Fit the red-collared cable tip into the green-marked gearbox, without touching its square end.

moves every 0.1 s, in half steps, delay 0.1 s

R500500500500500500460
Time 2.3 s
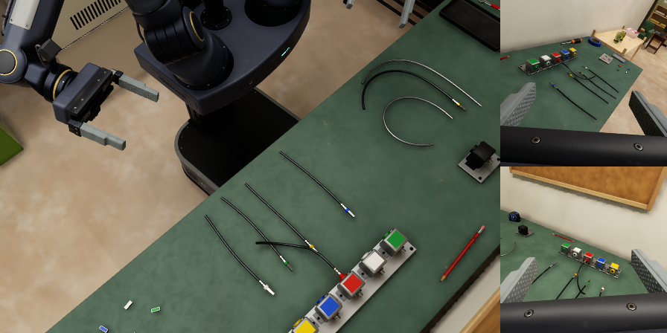C565 R446660347591520464468478408110e421614432 L557680420469524408407474524110e536615518

R506508494505500502460
R515524485512502505460
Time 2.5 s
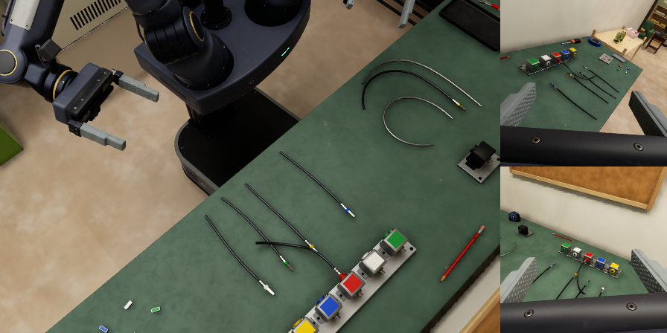C565 R446661346591521464468479408110e421614432 L557680419469524408407474524110e536615518

R524544473522506511500
R534560466529508516460
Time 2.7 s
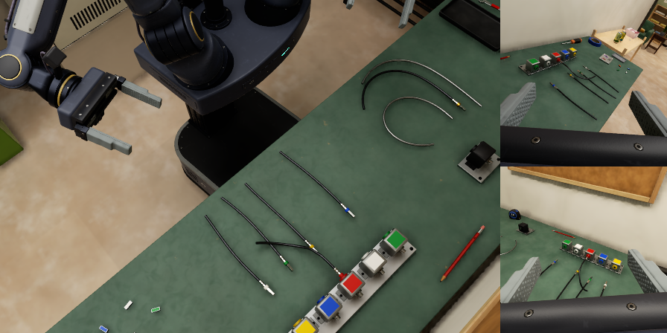C565 R449665344589527464467485407087e422614429 L557680419469524408407474524110e536615518

R540570460530508518460 L499498503
R542574461531510519462
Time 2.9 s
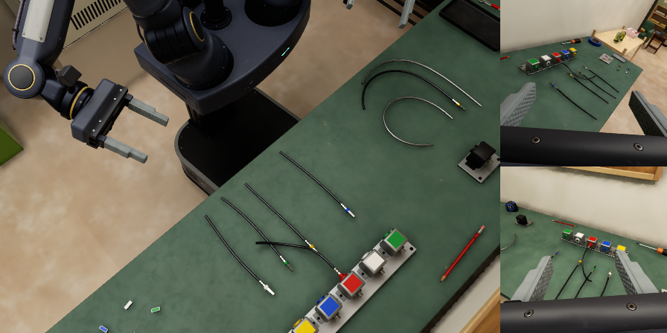C565 R453673339586536465465493406058e423613425 L557680419469524408407474524110e536615518

R545580462530512522500
R546580463529514523500
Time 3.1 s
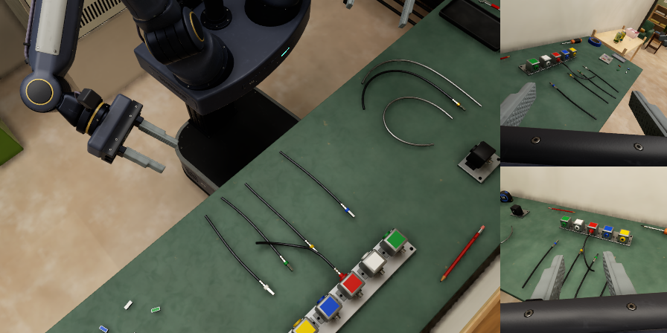C565 R458681335582547467462501408035e423613421 L557680420469525408407474524110e536615519

R549582464527516524500
R551584465523518526500
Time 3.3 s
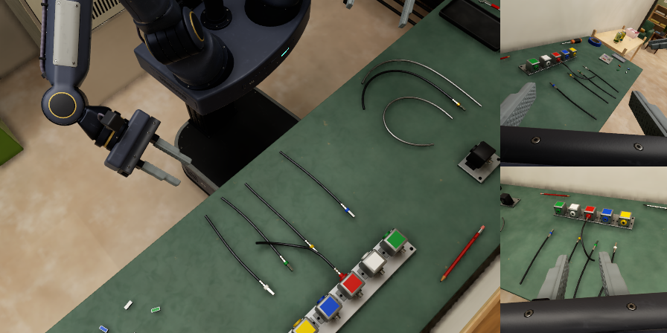C565 R463690331576557468457507410035e424614415 L557680420469525408407474524110e536615519

R556582465519520526500
R560582465514520526500
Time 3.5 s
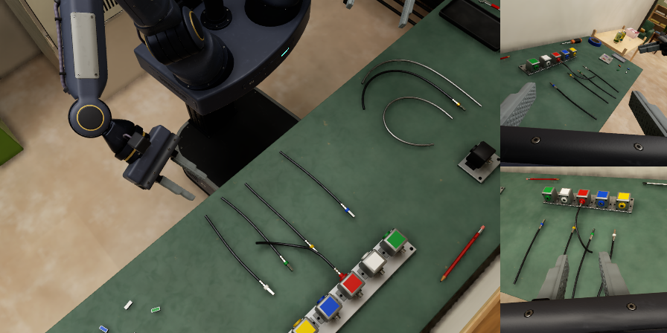C565 R469699327568566468450509414035e425614410 L557680420469525408407474524110e536615519

R568576465509522525500
R575568466503522521500
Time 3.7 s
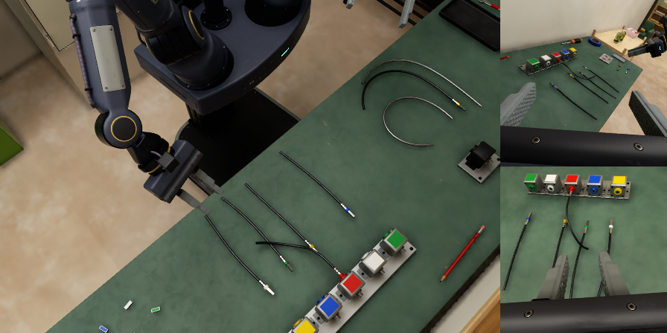C565 R476708323559574466443508418035e427615403 L557680420469525408407474524110e536615519

R585558467494520515500
R593548470489520508500
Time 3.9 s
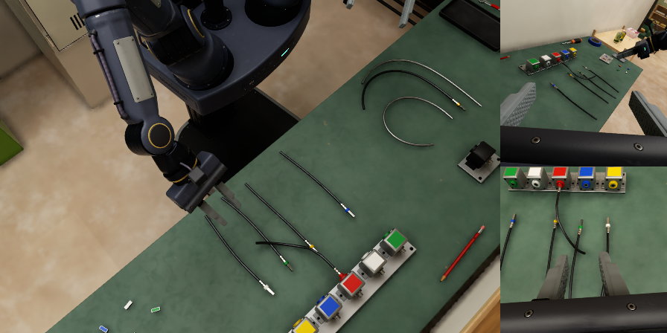C565 R485714320552576461437503423035e430617396 L557680420469525408407474524110e536615519

R599538477488518502500
R607528483485514497500
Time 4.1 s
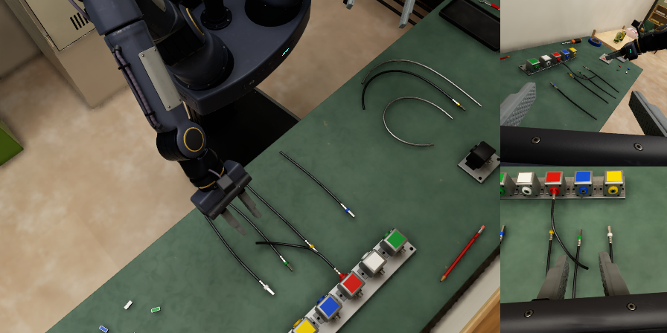C565 R495719317548575455432499427035e435619389 L557680419469525408407474524110e536615519

R607522487484512491500
R607520491485510485500
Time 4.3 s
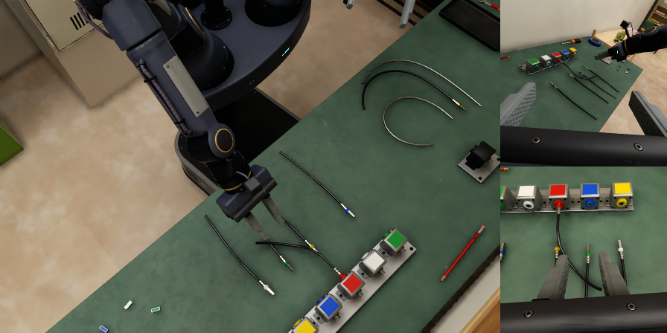C565 R507722315548571449429497430035e439623381 L557680420469525408407474524110e536615519

R594518492489508483500e518552424
R572520490492504486500e521548438
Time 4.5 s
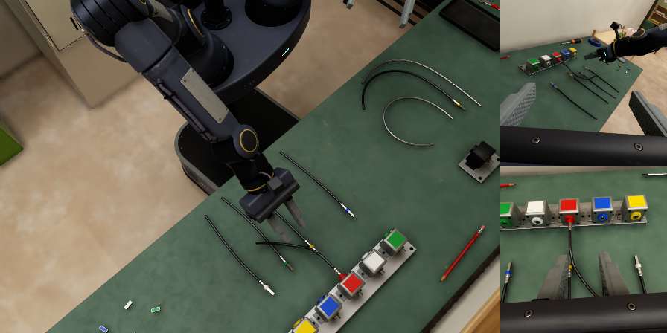C565 R517724314550567444427498432035e441628373 L557680419469525408407474524110e536615519

R545516491494502489500e515536457
R516508496e506518478
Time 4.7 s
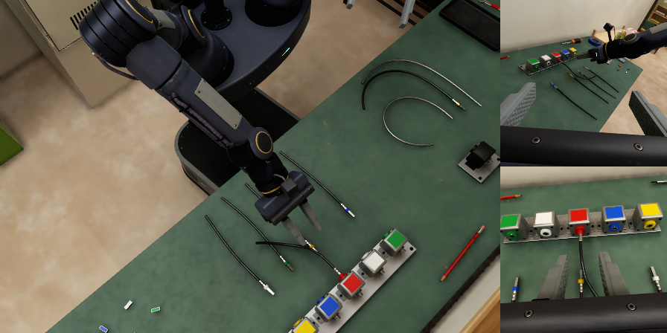C565 R522726313552564443426500433035e443632369 L557680419469525408407474524110e536615519

Re501504493
R499498503
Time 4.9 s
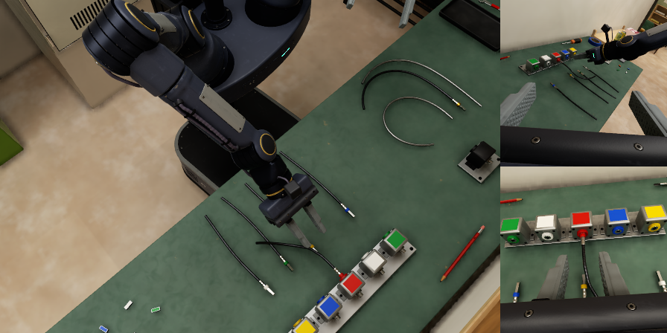C565 R523726313552563442426500433035e443632368 L557680420469524408407474524110e536615519

hold
R508514493
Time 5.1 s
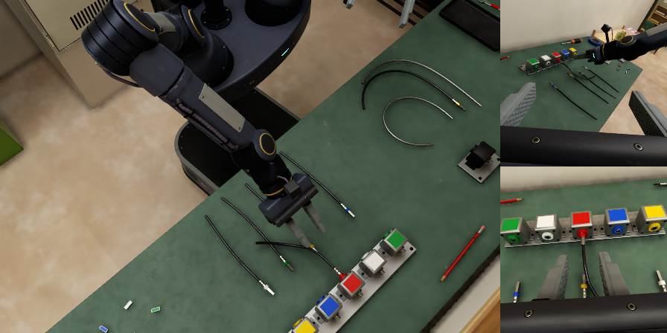C565 R523726313552563442426500433035e443632368 L557680420469524408407474524110e536615519

R520536482
R533558468
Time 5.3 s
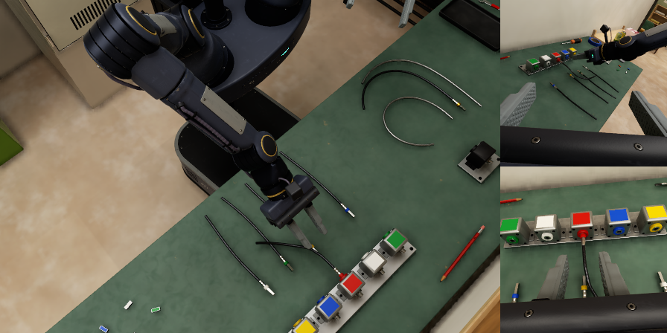C565 R525730311552563442426500433035e444635364 L557680420469524408407474524110e536615519

R542570456
R542566456
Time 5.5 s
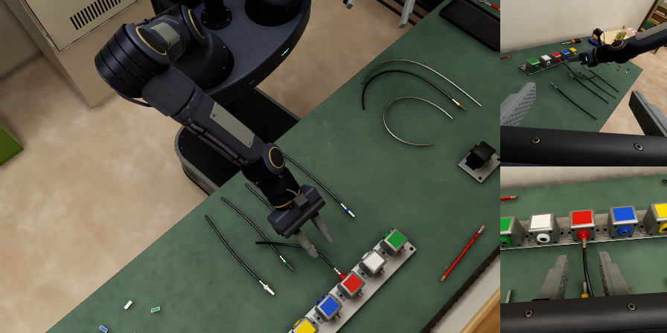C565 R529737306552563443426500433035e448643358 L557680419469525408407474524110e536615519

R536554462
R526536472
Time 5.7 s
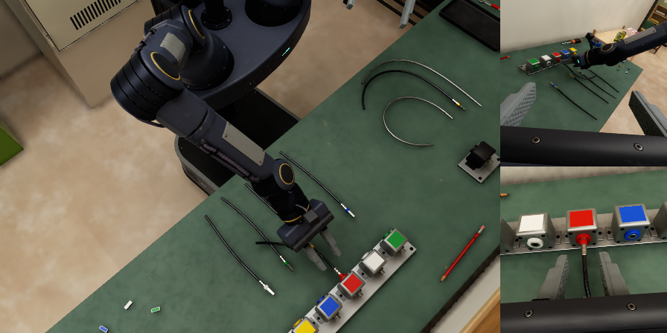C565 R533743302552563443426500433035e452649354 L557680419469525408407474524110e536615519

R517522481
R510508492
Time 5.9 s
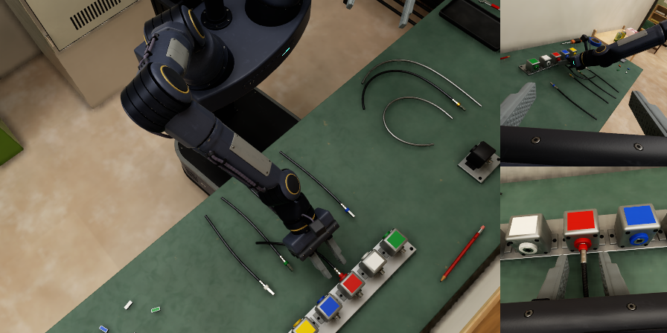C565 R535746300552563442426500433035e454652352 L557680419469525408407474524110e536615519

R504502498
hold
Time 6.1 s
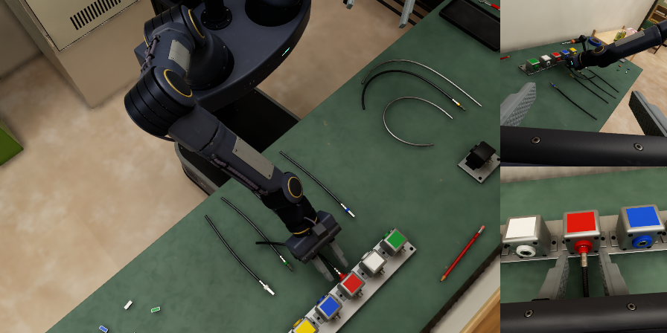C565 R536747299552563442426500433035e455653352 L557680420469524408407474524110e536615519

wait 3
R499496503
hold
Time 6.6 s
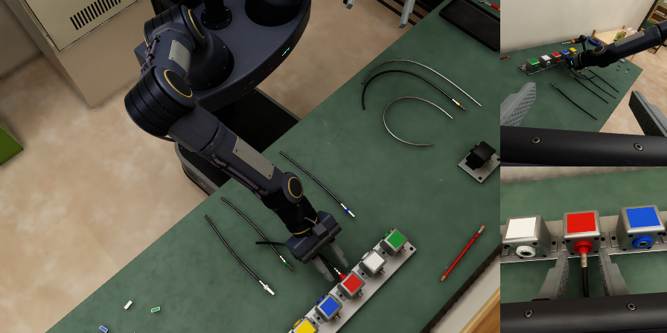C565 R536747299552563442426500433035e455653352 L557680420469525408407474524110e536615519

hold
R498498501500500500465
hold
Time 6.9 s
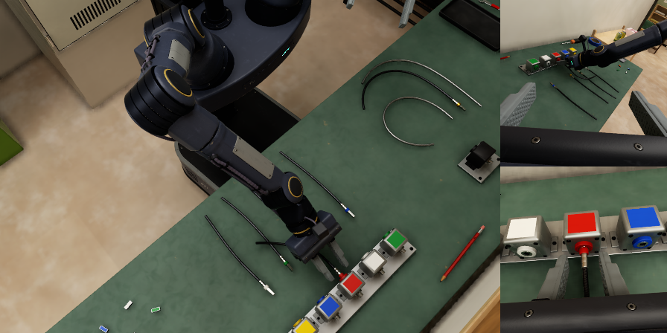C565 R536747299552563442426500433035e455653352 L557680420469525408407474524110e536615519

hold
hold
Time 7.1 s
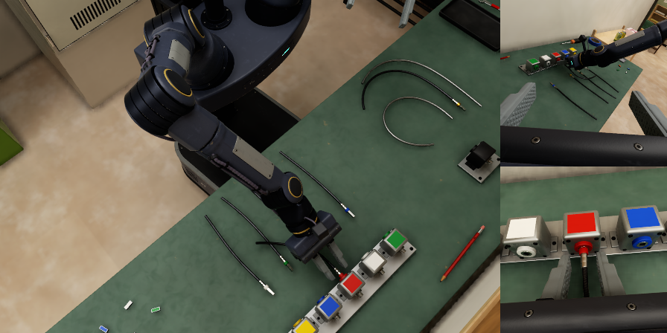C565 R536747299552563442426500433015e455653352 L557680420469525408407474524110e536615519

hold
hold
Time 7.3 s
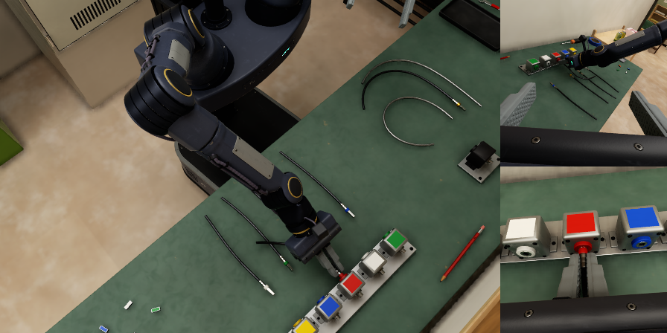C565 R536747299552563442426500433006e455653352 L557680419469525408407474524110e536615519

R499498503
R496498505
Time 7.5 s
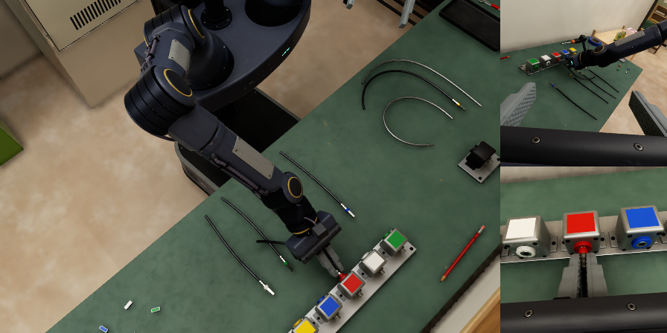C565 R536747299552563442426500433006e455653352 L557680419469525408407474524110e536615519

R493498508
R489496513
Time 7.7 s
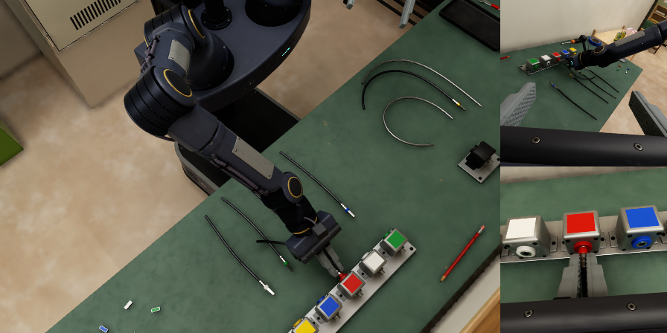C565 R536747300552563442426500433006e454653352 L557680419469525408407474524110e536615519

R485496518
R482496521
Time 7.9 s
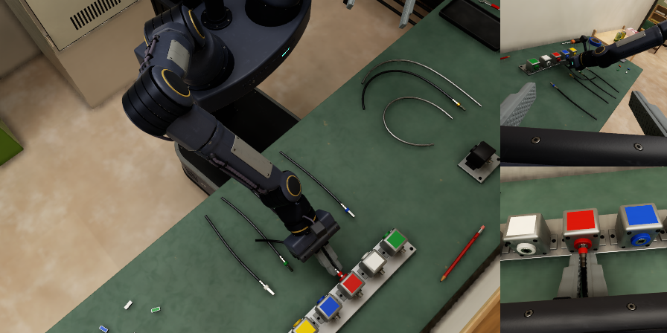C565 R534747301552563442426500433006e453652352 L557680419469525408407474524110e536615519

R480496522
R483498519
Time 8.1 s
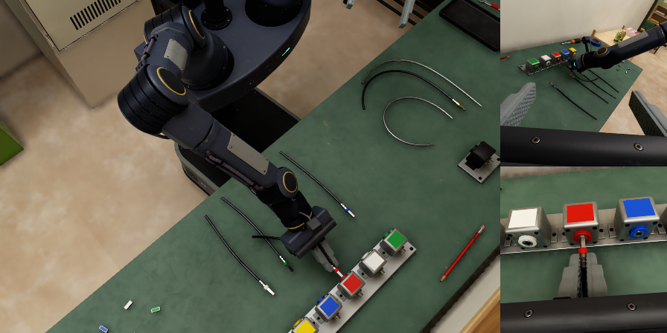C565 R532746303552563442426500433006e451651352 L557680420469524408407474524110e536615519

R485500515
R491498509
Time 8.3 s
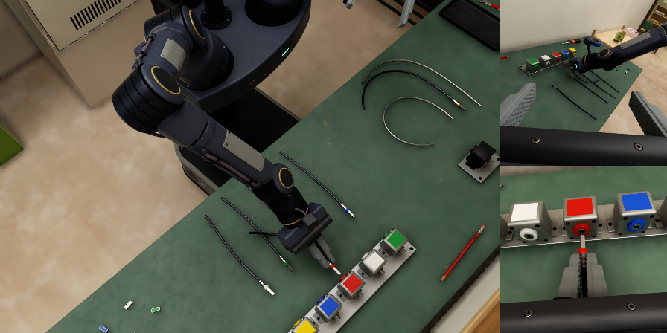C565 R531746305552563442426500433006e449651352 L557680420469524408407474524110e536615519

hold
hold
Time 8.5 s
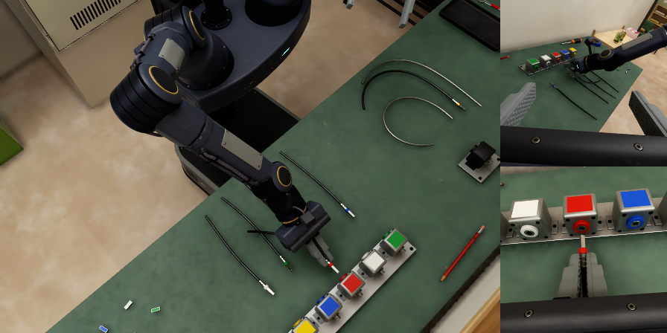C565 R531746305552563442426500433006e449651353 L557680420469524408407474524110e536615519

hold
hold
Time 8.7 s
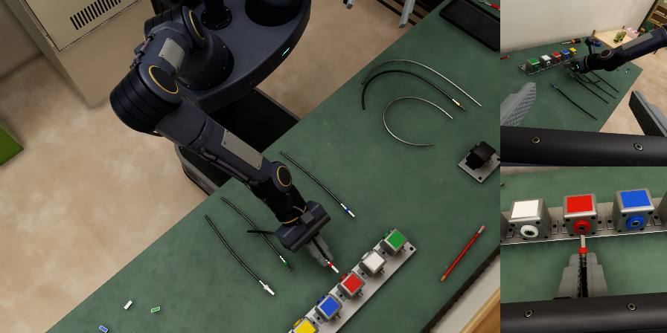C565 R531746305552563442426500433006e449651353 L557680420469525408407474524110e536615519

hold
hold
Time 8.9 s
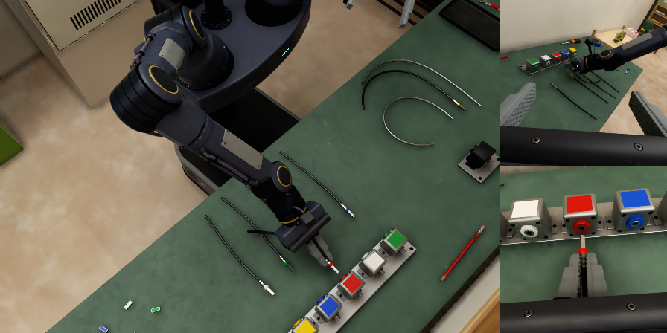C565 R531746305552563442426500433006e449651353 L557680420469525408407474524110e536615519

R506482511494500506500
R514464522487500514500
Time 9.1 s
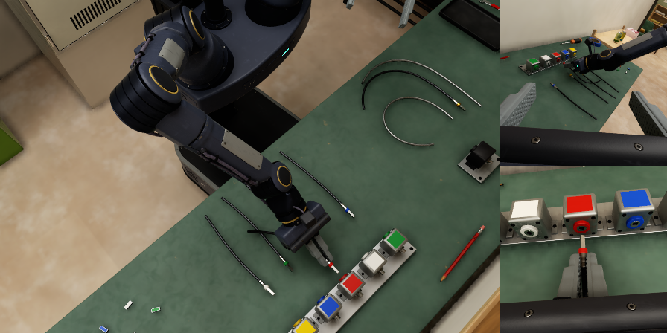C565 R531745306551563442426498433006e450650353 L557680419469525408407474524110e536615519

R534456541480500522500
R550462557476500527500
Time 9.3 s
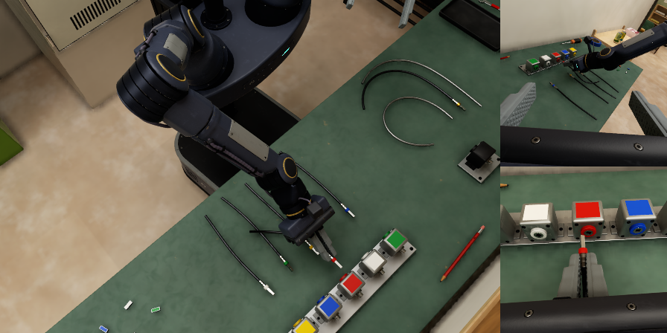C565 R534741309547562438427488433006e457645358 L557680419469525408407474524110e536615519

R562478567474500528500
R565494569472500529500
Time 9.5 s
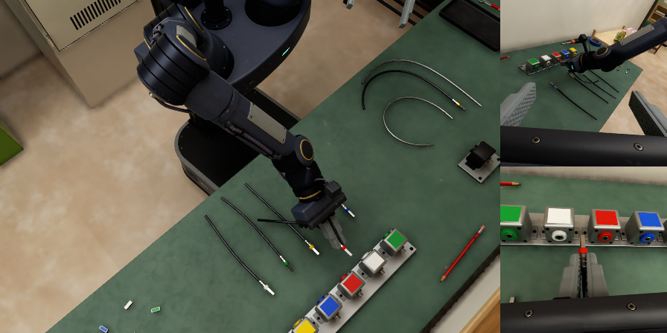C565 R540738316541561432429475435006e467642362 L557680420469524408407474524110e536615519

R569510567472500529500
R562522559474502528500
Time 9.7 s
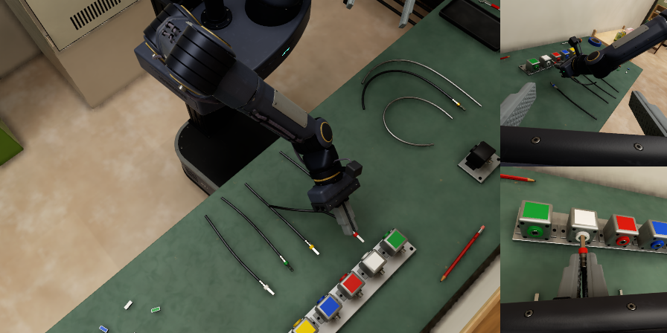C565 R548739323535558426432461438006e478644365 L557680420469525408407474524110e536615519

R551532543480500522500
R538536523487500514500
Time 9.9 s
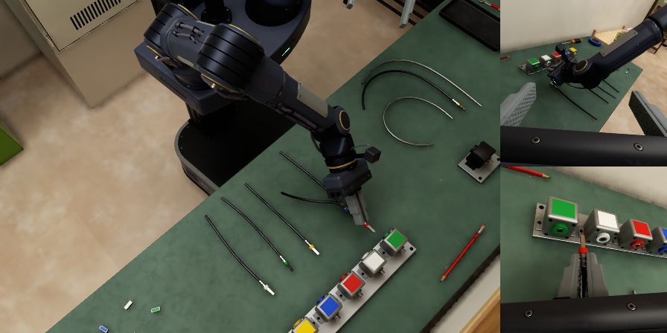C565 R554743328530554421436450441006e489648368 L558680420469524408407474524110e536615519

R523526504494500506500
R514512497
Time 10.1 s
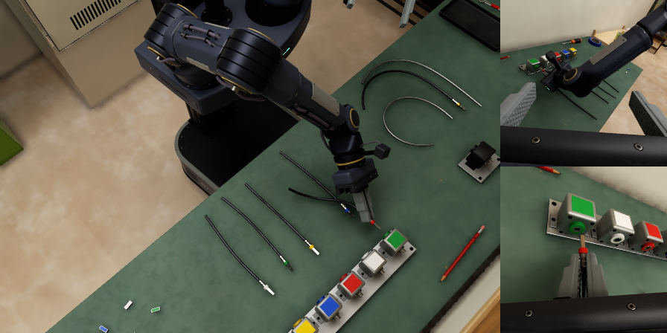C565 R556746328528553420437447443006e493652369 L558680420469524408407474524110e536615519

R506502494
hold
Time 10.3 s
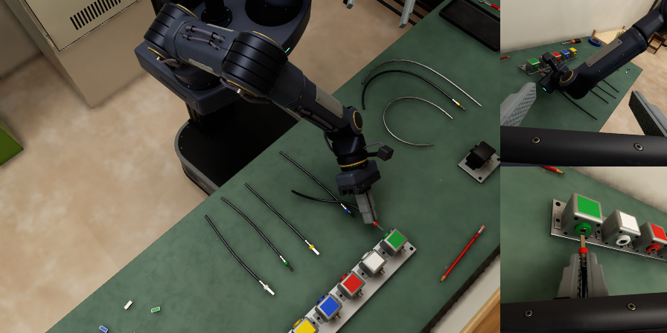C565 R557746328528553420437447443006e494653369 L557680420469524408407474524110e536615519

hold
hold
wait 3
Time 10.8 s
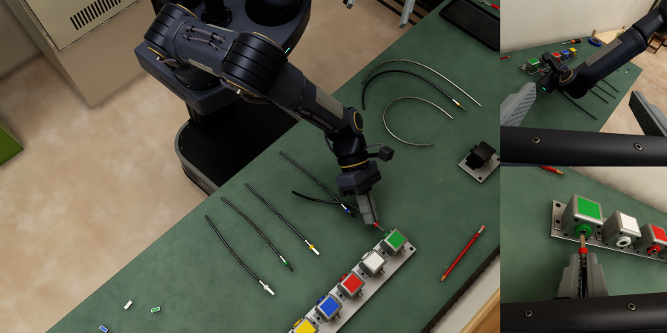C565 R557746328528553420437447443006e494653369 L557680420469524408407474524110e536615519

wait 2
R497500499
hold
R498500496498500501500
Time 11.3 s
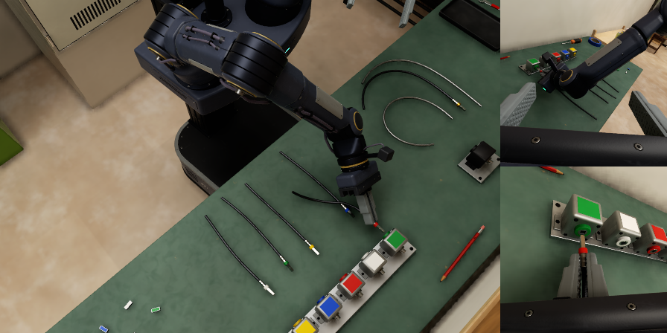C565 R557746327528553420437447443006e494653369 L557680420469524408407474524110e536615519

R500498496
R502498495
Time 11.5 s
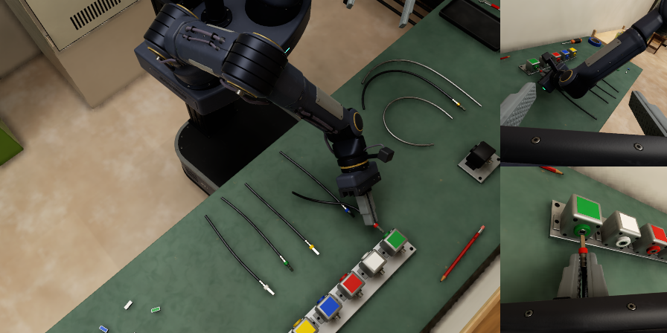C565 R557746327528553420437446443006e494653369 L557680420469524408407474524110e536615519

R503498494
R503500494
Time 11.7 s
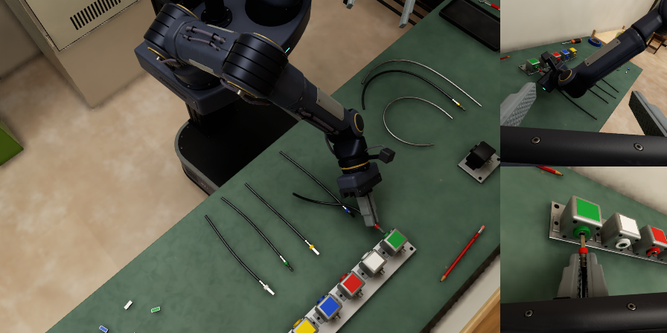C565 R558746326528553420437446443006e494653369 L557680420469524408407474524110e536615519

R505498493
R507498492
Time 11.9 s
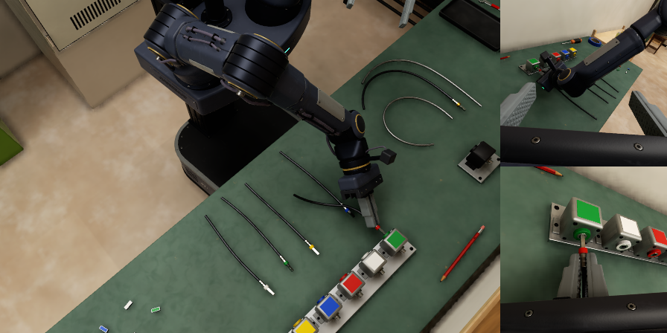C565 R559746326528553420437447443006e494654369 L557680420469524408407474524110e536615519

R506498490
R506498490
